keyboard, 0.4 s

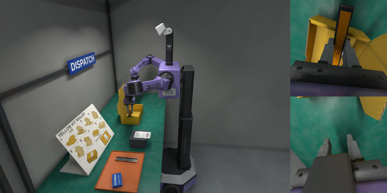R -122 616 1649, 0 100 0, -99 0 15, 40. L -153 680 1321, 0 100 -1, -100 0 -2, 25. Base. Camera 797, -1 38 92, 100 3 0

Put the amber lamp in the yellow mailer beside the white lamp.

L> d9 f36 w77 e6 x25
